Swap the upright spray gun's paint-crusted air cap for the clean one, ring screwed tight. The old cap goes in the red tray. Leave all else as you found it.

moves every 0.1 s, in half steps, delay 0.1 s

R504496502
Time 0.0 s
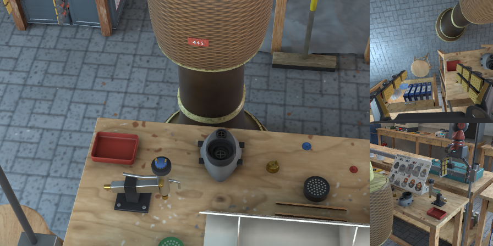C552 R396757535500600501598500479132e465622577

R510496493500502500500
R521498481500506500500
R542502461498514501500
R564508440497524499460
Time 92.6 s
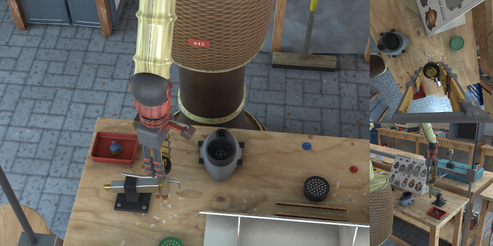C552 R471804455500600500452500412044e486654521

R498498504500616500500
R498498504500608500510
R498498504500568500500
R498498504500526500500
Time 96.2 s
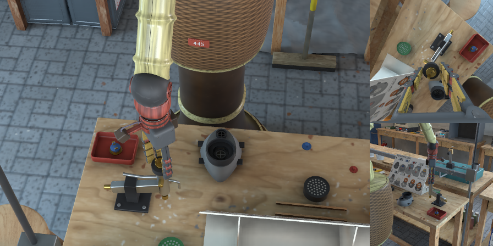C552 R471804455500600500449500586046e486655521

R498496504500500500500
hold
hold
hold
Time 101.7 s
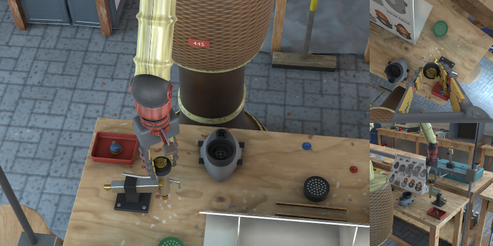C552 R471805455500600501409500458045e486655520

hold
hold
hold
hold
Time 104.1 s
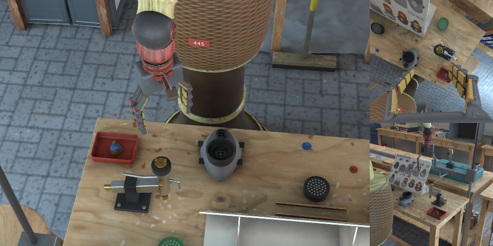C552 R475777470500600500408500460100e490633541

hold
hold
hold
hold
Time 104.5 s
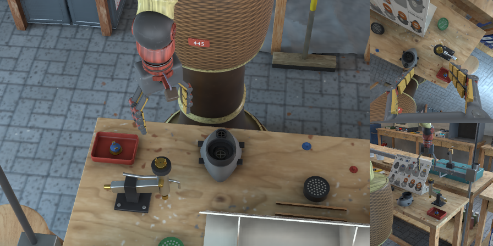C552 R474777470500600501408500460100e490633541

hold
hold
hold
hold
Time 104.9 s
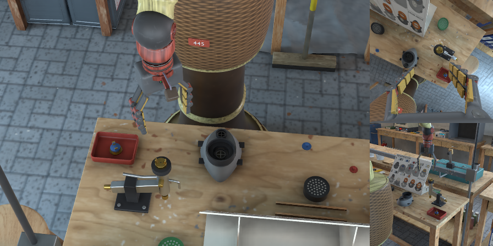C552 R474777470500600501408500460100e490633541

done
